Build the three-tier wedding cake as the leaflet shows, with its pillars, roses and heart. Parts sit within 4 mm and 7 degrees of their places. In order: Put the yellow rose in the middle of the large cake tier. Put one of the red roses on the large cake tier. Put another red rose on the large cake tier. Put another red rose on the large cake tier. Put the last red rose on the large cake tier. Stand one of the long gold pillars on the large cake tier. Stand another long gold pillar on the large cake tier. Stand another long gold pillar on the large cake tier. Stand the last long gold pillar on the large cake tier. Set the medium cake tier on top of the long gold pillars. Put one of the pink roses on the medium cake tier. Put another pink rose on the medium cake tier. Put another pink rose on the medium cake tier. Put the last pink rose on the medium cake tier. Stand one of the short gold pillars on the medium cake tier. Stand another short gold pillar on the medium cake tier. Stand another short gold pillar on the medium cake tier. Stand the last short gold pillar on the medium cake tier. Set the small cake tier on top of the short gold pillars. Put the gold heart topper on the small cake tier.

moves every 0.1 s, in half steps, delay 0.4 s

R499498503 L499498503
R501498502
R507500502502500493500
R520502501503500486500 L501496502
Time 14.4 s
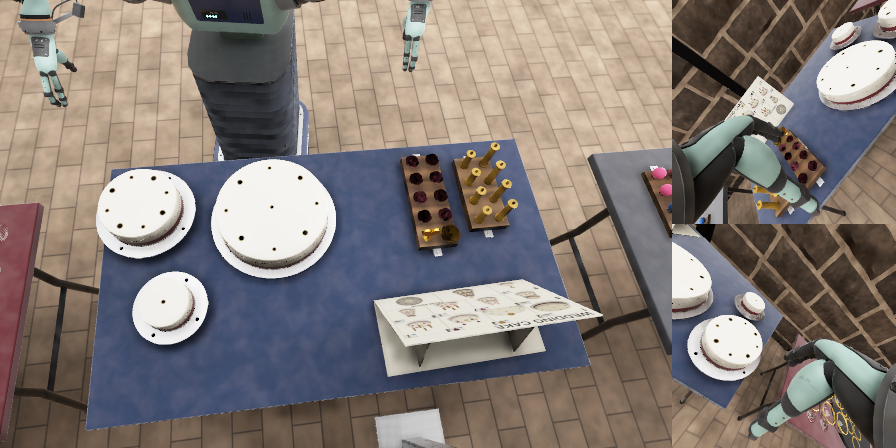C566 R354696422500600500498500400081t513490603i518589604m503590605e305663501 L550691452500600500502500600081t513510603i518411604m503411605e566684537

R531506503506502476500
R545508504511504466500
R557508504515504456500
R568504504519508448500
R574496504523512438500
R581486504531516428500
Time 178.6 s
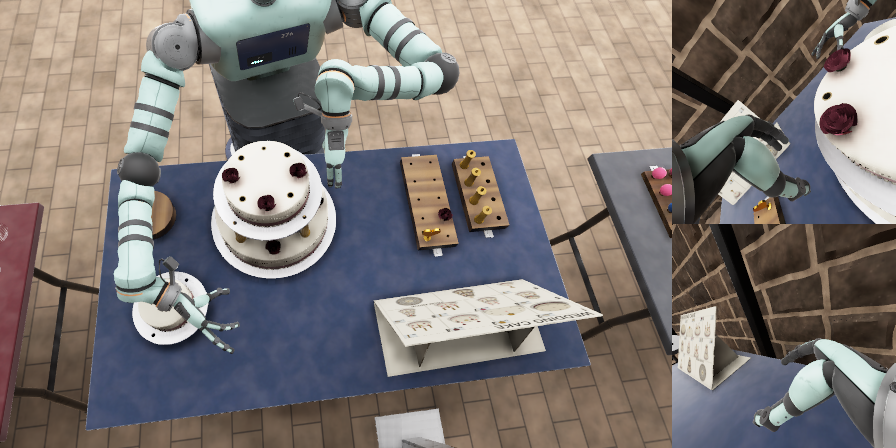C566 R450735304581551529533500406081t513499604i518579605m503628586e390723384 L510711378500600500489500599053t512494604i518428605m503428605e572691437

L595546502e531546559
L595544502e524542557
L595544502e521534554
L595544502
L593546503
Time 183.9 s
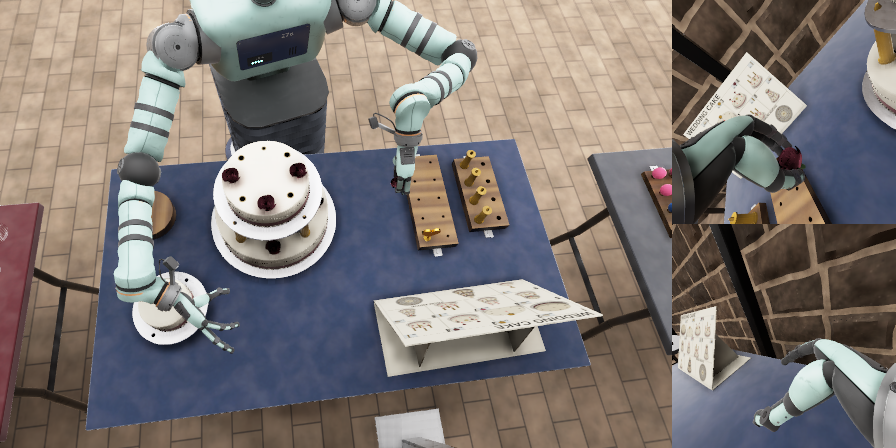C566 R449735304581551529533500406081t513499604i518579605m503628586e390723384 L543727384501600500488500599028t513482604i518441605m504441605e587703460

L411446515
L411446515
L411446515
L409448515e436442450
L408450516e431446454
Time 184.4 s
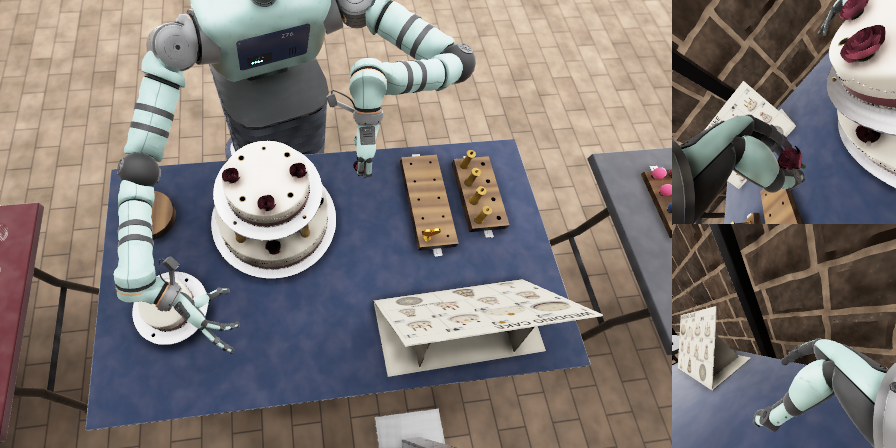C566 R449735304581551529533500406081t513499604i518579605m503628586e390723384 L518713387501600500488500599028t513482604i518441605m504441605e577688443

L406458517
L404468517
L401476516
L399482517e409470470
L416496515
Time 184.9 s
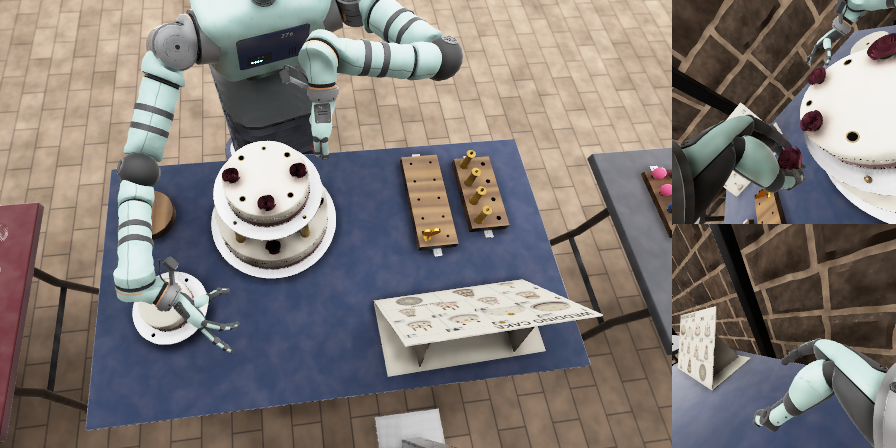C566 R449735304581550529533500406081t513499604i518579605m503628586e390723384 L493700390501600500488500599028t513482604i518441605m504441605e559669430

L444514511
L472518506
L491508505
hold
hold
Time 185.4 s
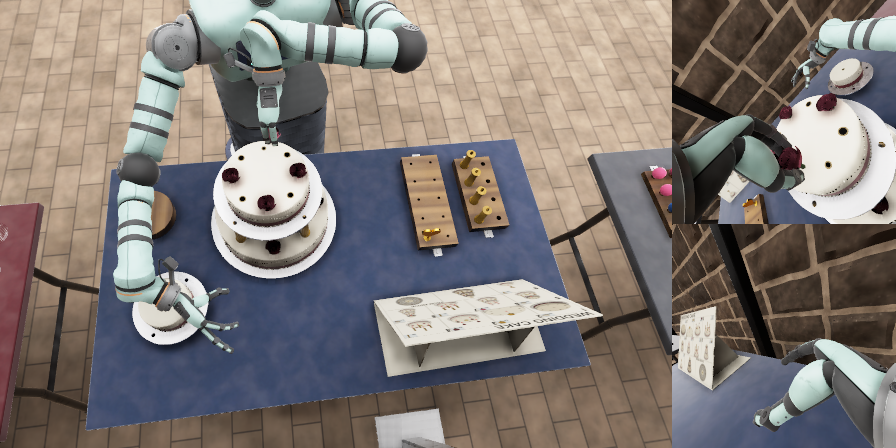C566 R449735304581550529533500406081t513499604i518579605m503628586e390724384 L467696394501600500488500599028t513482604i518441605m504441605e537660423

hold
hold
hold
L503498503
hold
hold
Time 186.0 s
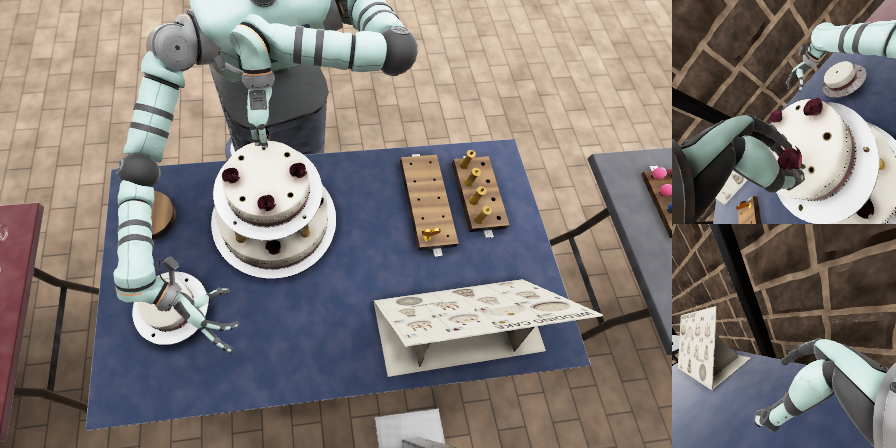C566 R449735304581550529533500406081t513499604i518579605m503628586e390724384 L465699394500600500488500599028t513482604i518441605m504441605e536661423

L501496504
hold
L501500504
L501510504
L501522504
L501526502
L501524502
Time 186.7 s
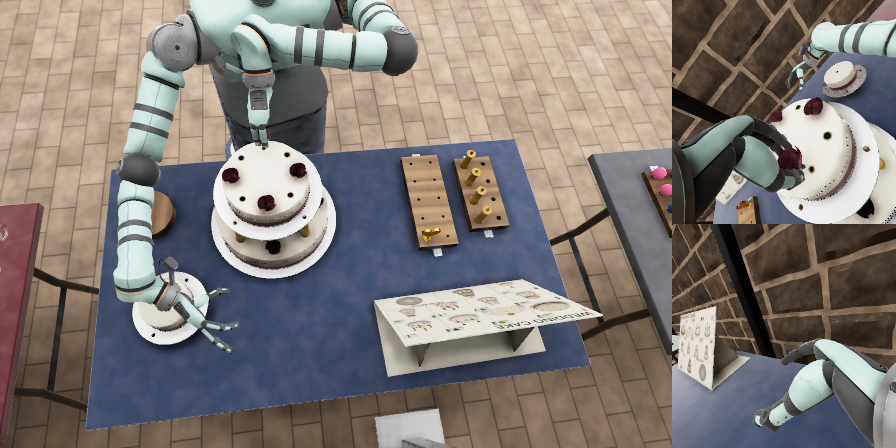C566 R449735304581550529533500406081t513499604i518579605m503628586e390724384 L465699394500600500488500599028t513482604i518441605m504441605e537661423

L501524504e501532491
L501522504e503530492
L501512504
hold
hold
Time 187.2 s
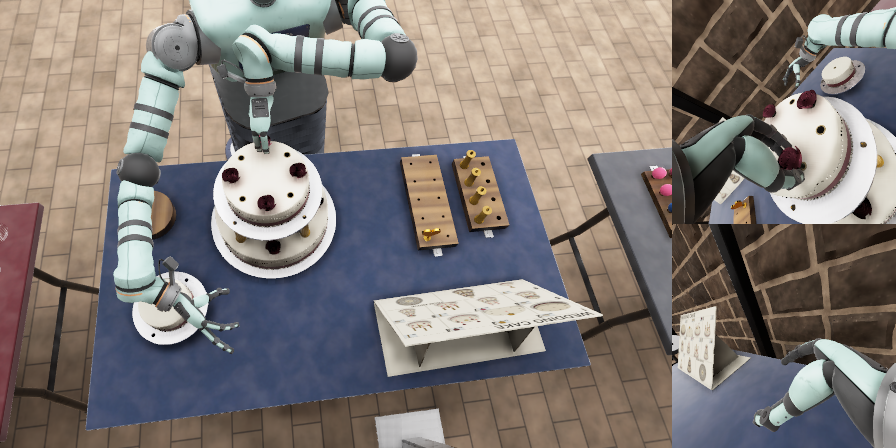C566 R449735304581550529533500406081t513499604i518579605m503628586e390723384 L465706394500600500488500599028t513482604i518441605m504441605e537666421

Lt500493499i500505499m500503499
L501494502t500498500i500502500m500501500
Lt500501500i500499500m500499500
Lt500501500i500498500m500498500
Lt500501500i500498500m500498500
Lt500502500i500498500m500498500
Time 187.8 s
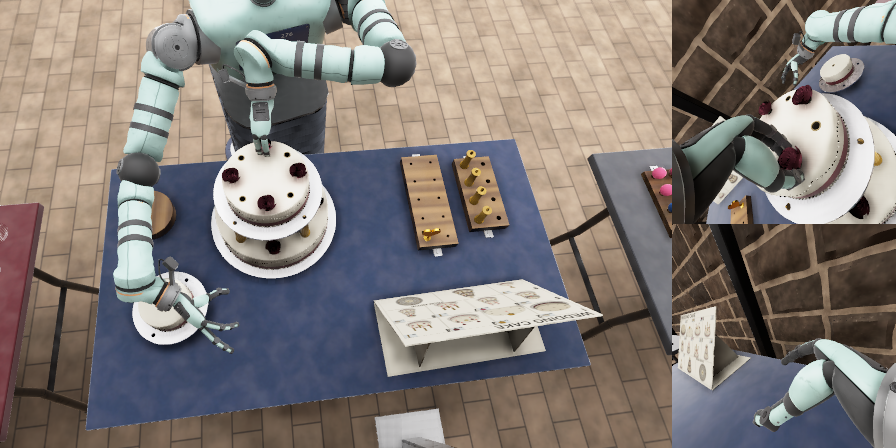C566 R449735304581550529533500406081t513499604i518579605m503628586e390723384 L465708394500600500488500599029t513482604i518441605m503441605e537667421

Lt500504500i500497500m500496500
Li500497500m500497500
Lt500501500i500497500
L501492504m500499500
L503468503
L510446505500502500500
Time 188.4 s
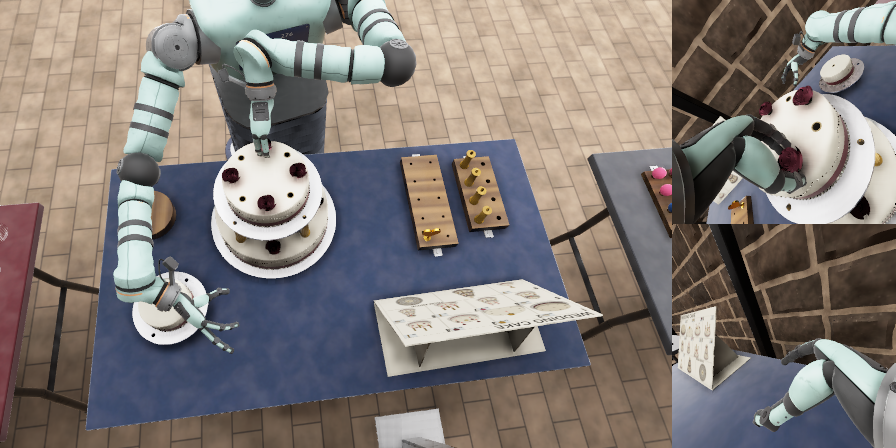C566 R449735304581550529533500406081t513499604i518579605m503628586e390723384 L465708394500600500488500599038t512487605i518436605m503436605e537667421

L543456511500508500500e546498514
L580478519500512500500e585526521
L600504522500514500500e603548529
L607524521500516500500e607568539
L607530521500516500500e605578550
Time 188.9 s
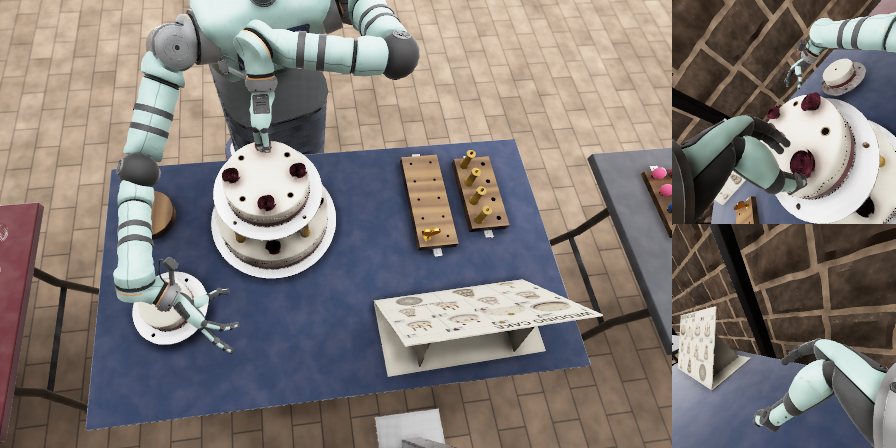C566 R449735304581550529533500406081t513499604i518579605m503628586e390723384 L469700395500600500491500600039t512487605i518435605m503435605e541663423

L605532522502516499500e599582563
L603534523501516497500e593586576
L605532522499516498500e583586588
L607532521502518499500e575584600
L605534522502516499500e560576608
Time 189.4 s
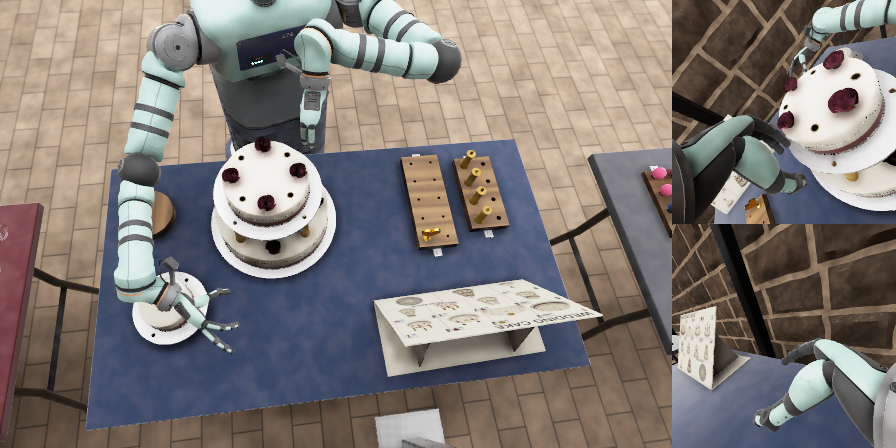C566 R449735304581550529533500406081t513499604i518579605m503628586e390724384 L497706400499600500506500600040t512487605i518435605m503435605e570680436

L605532522499516498500e546568611
L604532520499516498500e533560609
L604534520501516497500e521554605
L604532520501516497500e511548596
L602532521502516499500e502544585
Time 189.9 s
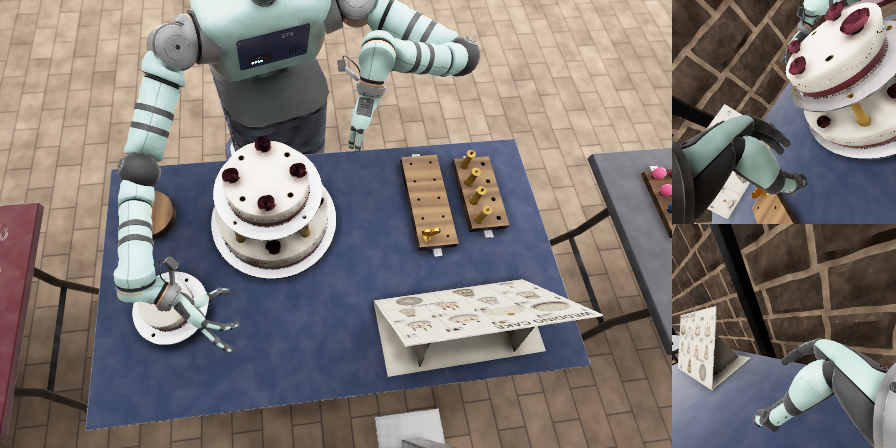C566 R449735304581551529533500406081t513499604i518579605m503628586e390723384 L526715406499600499522501598040t512487605i518435605m503435605e589702465

L602532521502516499500e495542570
L604532520499516498500e490540557
L604534520499516498500e489536543
L601534519502516499500e492526529
L601532519502518499500e491520516
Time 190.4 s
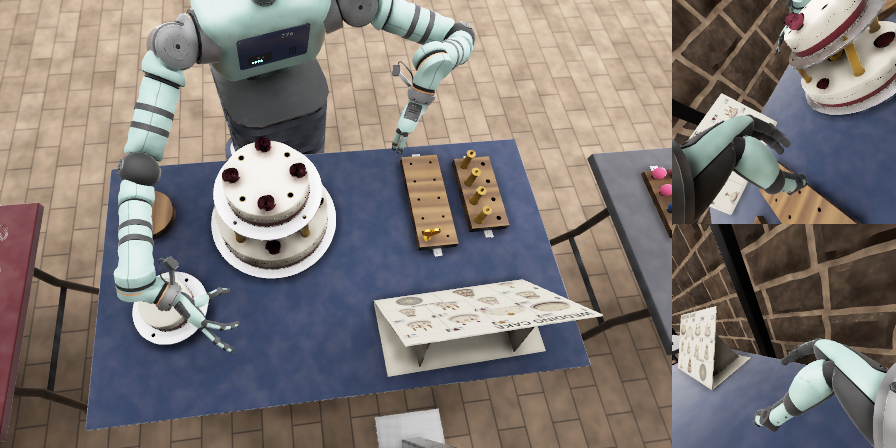C566 R449735304581551529533500406081t513499604i518579605m503628586e390723384 L555724411499600500537500593040t512487605i518435605m503435605e592714491

L601532519501518497500e493516505
L602532521501516497500e496510495
L601532519502516499500
L596534517500516500500
L571536513499512498500
